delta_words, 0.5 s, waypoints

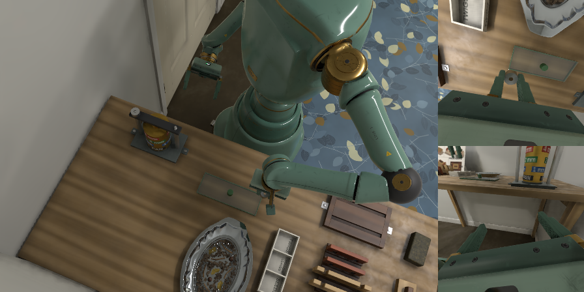R 6 1315 780, -20 13 -97, -95 -26 16, 110. L 211 1176 342, 0 100 1, -94 -1 35, 26. Base. Camera 2083, 5 92 39, 100 -6 0

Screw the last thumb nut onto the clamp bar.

R right 0 tipaway 0 L left 158 up 57 away 95 ccw 24 close 26
